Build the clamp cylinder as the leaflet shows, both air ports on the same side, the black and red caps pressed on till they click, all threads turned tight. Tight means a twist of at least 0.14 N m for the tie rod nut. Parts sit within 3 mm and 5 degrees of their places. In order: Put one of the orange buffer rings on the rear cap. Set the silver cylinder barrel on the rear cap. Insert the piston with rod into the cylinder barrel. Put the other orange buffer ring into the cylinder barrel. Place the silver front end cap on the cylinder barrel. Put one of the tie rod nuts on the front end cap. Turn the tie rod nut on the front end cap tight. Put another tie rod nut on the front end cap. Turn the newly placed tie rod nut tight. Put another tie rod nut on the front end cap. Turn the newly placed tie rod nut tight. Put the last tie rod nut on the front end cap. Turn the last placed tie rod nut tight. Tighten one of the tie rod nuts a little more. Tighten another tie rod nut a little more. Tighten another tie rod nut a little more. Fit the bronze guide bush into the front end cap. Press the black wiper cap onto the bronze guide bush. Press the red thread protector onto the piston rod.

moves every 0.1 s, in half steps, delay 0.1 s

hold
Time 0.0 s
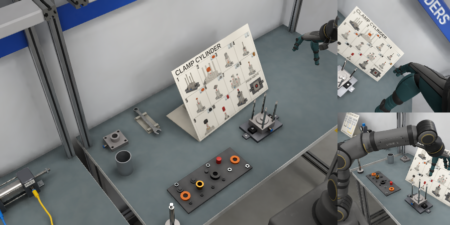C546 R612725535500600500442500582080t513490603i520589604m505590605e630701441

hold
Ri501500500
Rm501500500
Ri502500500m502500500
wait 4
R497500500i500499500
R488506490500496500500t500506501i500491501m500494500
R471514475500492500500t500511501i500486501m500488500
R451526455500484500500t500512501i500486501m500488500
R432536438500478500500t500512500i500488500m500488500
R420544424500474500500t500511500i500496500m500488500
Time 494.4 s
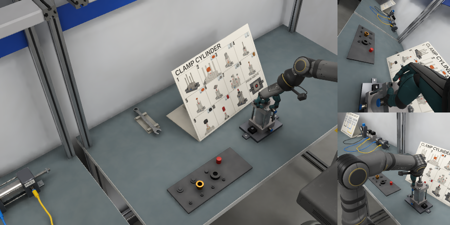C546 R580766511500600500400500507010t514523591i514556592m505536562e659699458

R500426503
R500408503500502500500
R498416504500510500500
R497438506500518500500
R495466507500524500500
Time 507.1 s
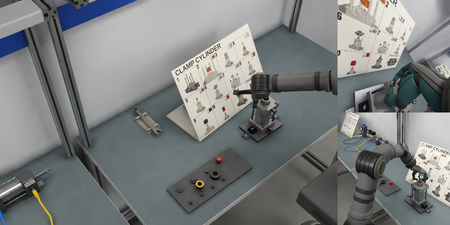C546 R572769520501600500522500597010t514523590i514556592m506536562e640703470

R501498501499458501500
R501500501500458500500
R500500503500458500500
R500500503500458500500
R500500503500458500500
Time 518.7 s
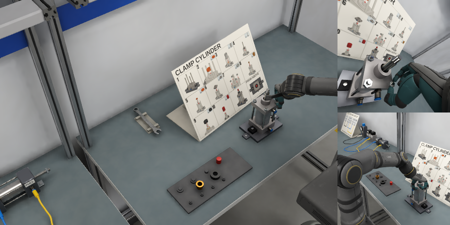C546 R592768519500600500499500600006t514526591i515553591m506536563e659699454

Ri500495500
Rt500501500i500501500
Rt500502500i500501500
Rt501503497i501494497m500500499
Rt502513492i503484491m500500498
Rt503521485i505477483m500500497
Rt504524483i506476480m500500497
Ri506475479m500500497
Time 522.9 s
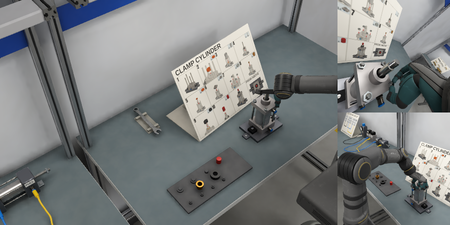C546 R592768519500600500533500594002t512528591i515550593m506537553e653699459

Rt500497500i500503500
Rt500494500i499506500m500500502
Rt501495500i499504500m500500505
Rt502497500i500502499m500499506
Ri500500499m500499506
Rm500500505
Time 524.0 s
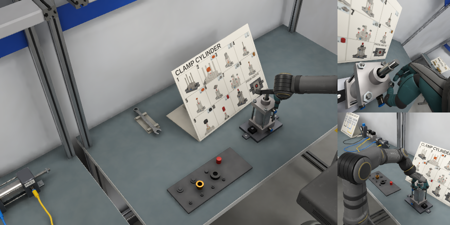C546 R592768519500600500533500594010t514523591i514556592m506537562e653699460

R501490501500468500500
R501486501500466500500
R500472503500476500500
R500454503500488500500
R500426503500496500500
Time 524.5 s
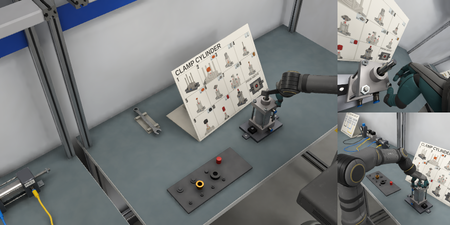C546 R592764519501600500513500599010t514523591i514556592m506537562e657699456

R500408503500496500500
R497414500500490500500
R496438498500482500500
R494466497500478500500
R493484498500474500500
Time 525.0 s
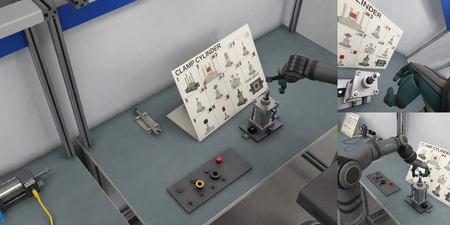C546 R591748518500600500505500600010t514523591i514556592m506537562e660699453

R492496497500466500500
R490500495500460500500
R489498494499456501500
R489498494499454501500
R489496494500454500500
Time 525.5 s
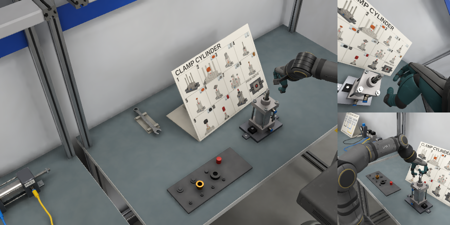C546 R589747517500600500477500597010t514523591i514556592m506537562e663699450

R489498494500454500500
R489498494500454500500
R488498492499454501500
R489498494499454501500
R489498494499454501500
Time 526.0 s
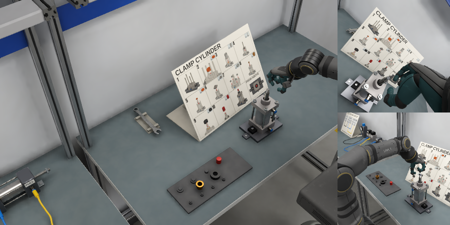C546 R586746515500600500444500583010t514523591i514556592m506537562e667699450

R487498495500452500500
R487498495500452500500
R487498495500452500500
R489498494500454500500
R488498492500454500500
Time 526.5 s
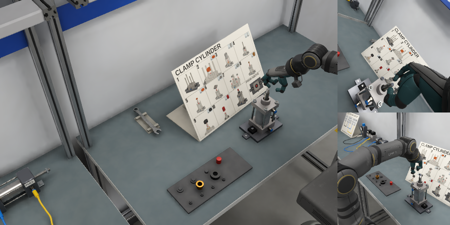C546 R583746513500600500418500557010t514523591i514556592m506537562e668699452

R488498492500454500500
R489498494499456501500
R490498495499460501500
R492500497500466500500
R493506498500474500500
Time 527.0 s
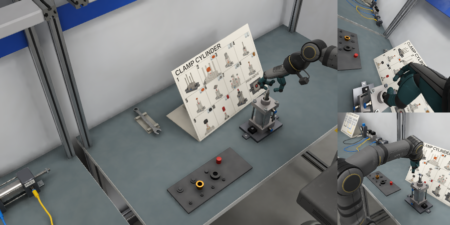C546 R581745512500600500403500526010t514523591i514556592m506537562e666699456

R496530498499480499500
R496556498499484499500
R499584499500488500500
R500592500
R501582501
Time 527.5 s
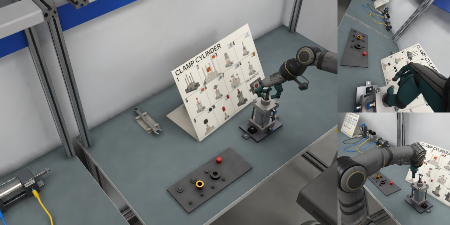C546 R580756511501600500401501512010t514523591i514556592m506537562e663699458

R501562501500498500500
R499536501500488500500
R499518501500474500500
R499508501500464500500
R500504503499462501500
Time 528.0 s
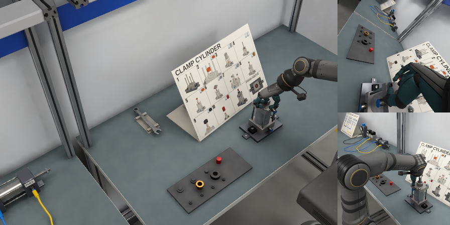C546 R580767511500600500400500502010t514523591i514556592m506537562e660699460

R500504500499462501500
R501504501500462500500
R500504500500460500500
R499504501499460499500
R499504501499462499500
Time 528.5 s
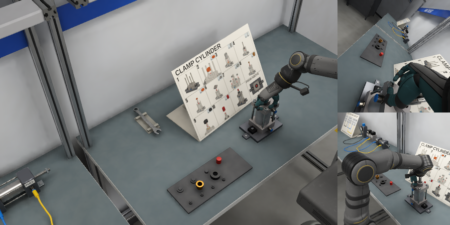C546 R580768511500600500404500472010t514523591i514556592m506537562e653700463

R499504501500464500500
R501504501500476500500
hold
hold
hold
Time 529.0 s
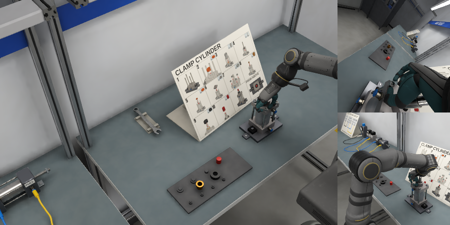C546 R579769511501600500411501454010t514523591i514556592m506537562e648701467

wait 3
R500498500499498501500
R500498500500496503500
R500498500
R500498500500496500500
hold
hold
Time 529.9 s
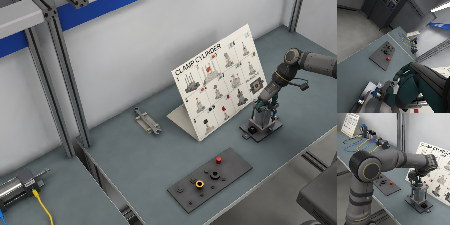C546 R579768510500600500412500452010t514523591i514556592m506537562e648701467

hold
R501498501t500504500i500495500
R503498503
Ri501495500
Rt500502500i501495500
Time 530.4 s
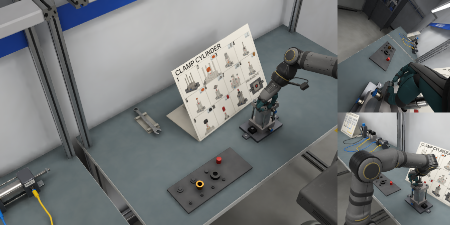C546 R580768511500600500413500451005t514526591i515552592m506537562e647701467

Rt500502500i501495500
Ri500499500
Rt501502498i501495497
Rt502513492i503486491m500500498
Rt503522485i505478483m500500497
Rt504524483i506477480
Rt504525482i507475479m500500497
Rm500500497
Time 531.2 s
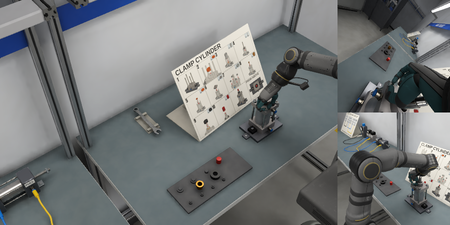C546 R579768511500600500413500451002t515528590i515549592m506537560e647701467

Rt504525481
Rm500500497
hold
hold
Ri507474478m500500498
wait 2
Ri507474477m500501499
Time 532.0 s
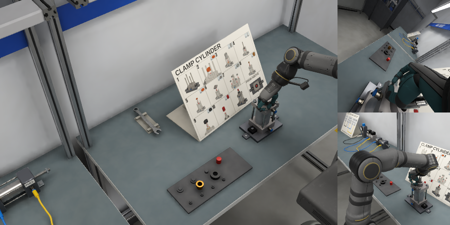C546 R580768511500600500413500451001t515529591i515549592m506537554e647701467

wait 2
R501502501500510500500
R501502501500520500500
R501502501500528500500
R500502503500530500500
R500502503500530500500
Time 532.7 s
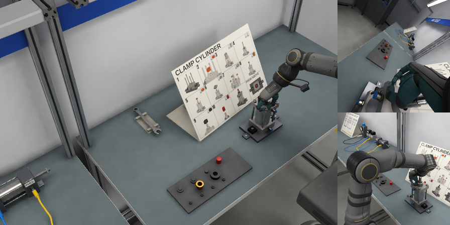C546 R580768511500600500408500462002t514529591i515549592m506538553e650700466

R501502504500530500500
hold
hold
R500502503500504500500
hold
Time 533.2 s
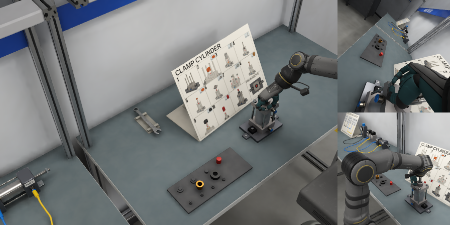C546 R580768510500600500403500476002t512529591i515549593m506538553e653700463

hold
R501502504500512500500
R501502504500520500500
R501502504500518500500
hold
hold
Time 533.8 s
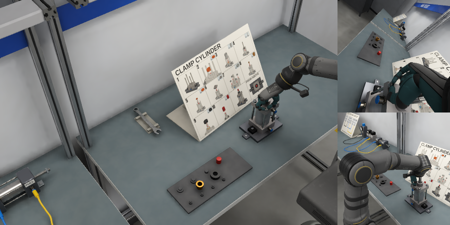C546 R580768510500600500401500484002t512529591i515549593m506538553e655699462

hold
R501502504500512500500
R501502504500520500500
R501502504500518500500
hold
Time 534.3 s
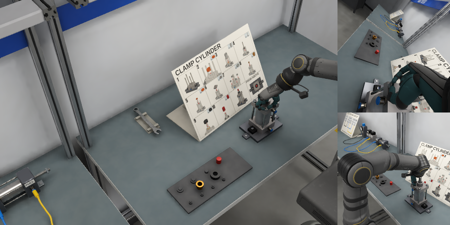C546 R580768511500600500400500491002t512528591i515549593m506538553e657699462

hold
hold
R500500503500500500500
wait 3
Rt506517490i504482488
Rt501503499i501496499
Rt500499500i500501500
Rt500498500i500502500
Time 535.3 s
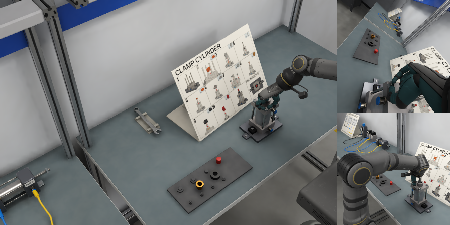C546 R580768511500600500400500493003t512528591i515549593m506538553e657699461

Rt500497500i500503500
Rt500497500i500503500
Rt500494499i499507499m500499503
Rt501496499i499505499m500500505
Rt502498500
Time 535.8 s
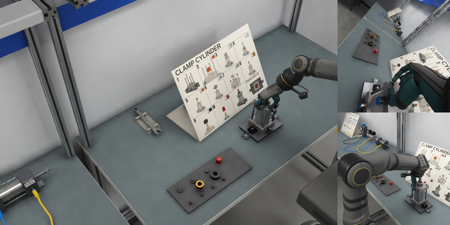C546 R580768511500600500400500493010t512523591i515555592m506537554e657699461

Rm499500505
Ri500499500m499499504
Rm500499504
hold
hold
R501502501500490500500
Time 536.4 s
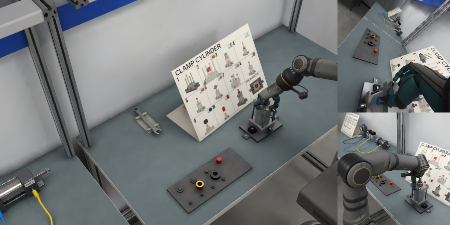C546 R580768511500600500400500493011t514522591i515556592m505536562e657699461

R501502501500478500500
R500502503500470500500
R499502501500468500500
R499502501499468501500
R500502500499466501500
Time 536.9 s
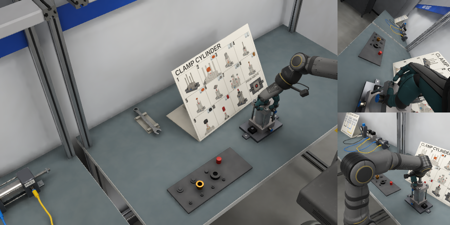C546 R580768511500600500403500478011t514522591i515556592m506536562e654699463

R500500500500466500500
R500502500500468500500
R500500500500478500500
R500500503
hold
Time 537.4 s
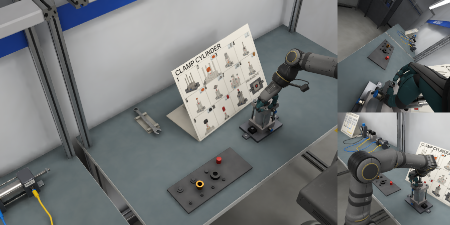C546 R580769511500600500411500455011t514522591i515556592m506536562e649701466

hold
R500498500t501502500i500498500
R500496500t501505500i501495500
hold
Ri500495500
Ri500495500
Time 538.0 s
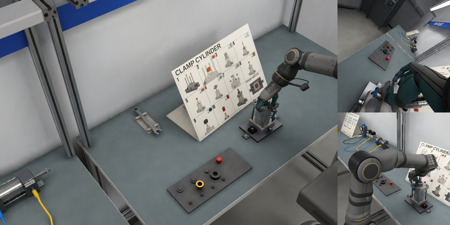C546 R580768510500600500411500454005t515526591i515552592m506536562e648701467

Rt499498500i500495500
Rt500502498i501495498
Rt502514492i503487491m500500498
Rt503523485i505480482m500500497
Rt504524483i506478480
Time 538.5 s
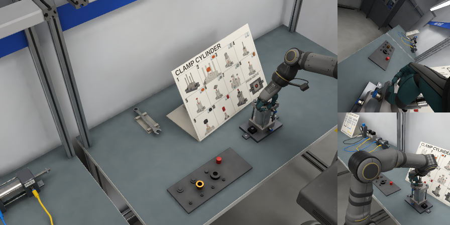C546 R579768510500600500411500454002t515527590i515548592m506537561e648701467

Rt504526482i506475479m500500497
Rm500500497
Ri506475478
Rm500500497
hold
hold
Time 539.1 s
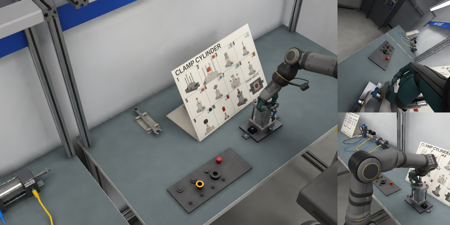C546 R579768511500600500411500454002t515528591i515549593m506537556e648701467

R501502501500510500500i506475477m500500498
R501502501500520500500
R501502501500528500500
R501502501500530500500m500501499
R503502503500530500500
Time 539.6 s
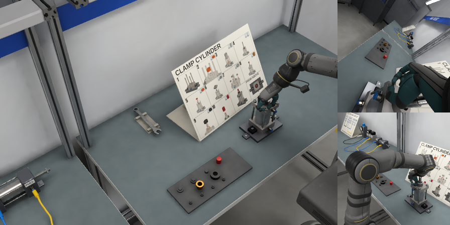C546 R579768510500600500406500465002t514528591i516549593m506537554e650700465

R503502503500528500500
R503502503500520500500
hold
R500502503
hold
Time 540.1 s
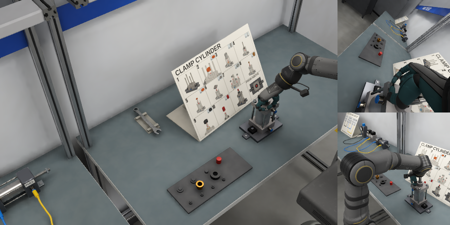C546 R580768510500600500402500479002t512528591i516549593m506538553e654699463

hold
R500500503500500500500
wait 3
Rt505517490i504482488
Rt501503499i501496499
Rt500499500i500501500
Rt500498500i500502500
Rt500497500i500503500
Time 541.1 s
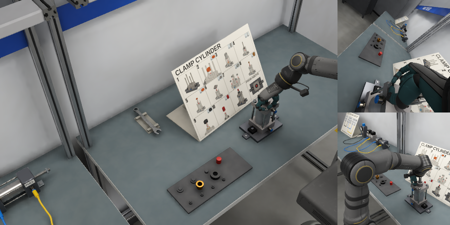C546 R580768510500600500402500479003t512527591i516549593m506538553e654699463

R501500501t500497500i500503500
Rt500494500i499507499m500499503
Rt501497500i499505499m500499506
Rt502498500i499503499m500499506
Rm500500505
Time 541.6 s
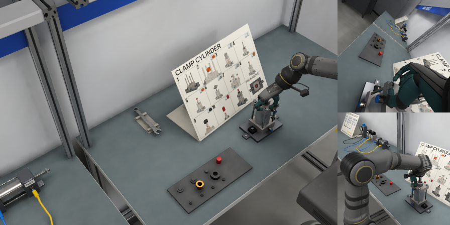C546 R580768510500600500402500479011t512522591i515556592m506536557e655699463

Rm500500504
Rt501501500
hold
hold
R500498503500514500500
R501496504499526501500
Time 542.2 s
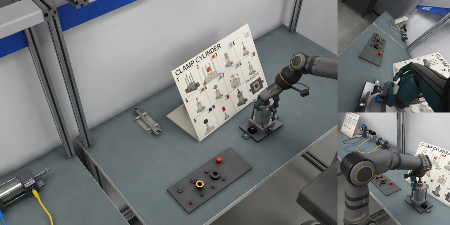C546 R580768510500600500402500479010t514523591i514556592m506536562e655699463

R501492504499534501500
R503492503500534500500
R500490503500532500500
R501490501500530500500
R501478501500522500500
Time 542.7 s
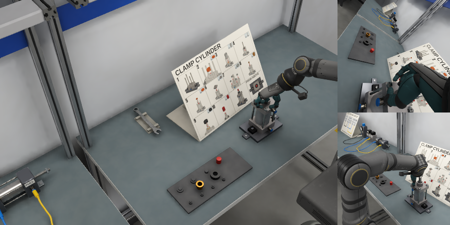C546 R580767511500600500400500504010t514523591i514556592m506536562e659699460

R501462501
R500436503
R500418506
R502416514
R503426530
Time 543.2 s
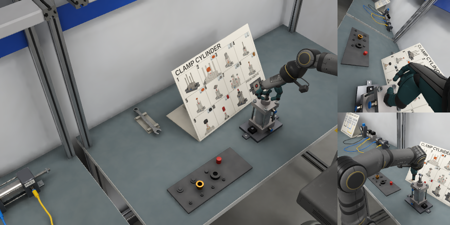C546 R580754511499600500401499511010t514523591i514556592m506536562e663699458

R506452557
R507474578
R509494584
R507508575
R505534553
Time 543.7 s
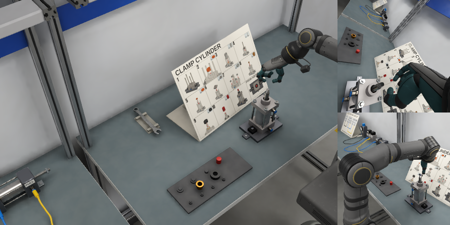C546 R582746525500600500401500511010t514523591i514556592m506536562e656699462

R503562533
R502582514
R501586507
R501574501
R501556501500498500500
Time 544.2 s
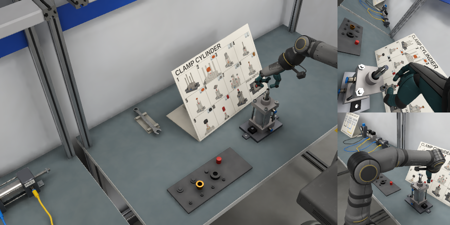C546 R582761531500600500401500511010t514523591i514556592m506536562e651700466

R500534500500488500500
R499520501500476500500
R499514501500468500500
R499510501500468500500
R500508500500478500500
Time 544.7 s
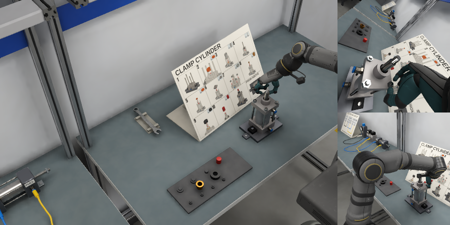C546 R582768531500600500400500497010t514523591i514556592m506536562e648701469

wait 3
R501500501
hold
hold
Rt500504500i500495500
hold
Ri501495500
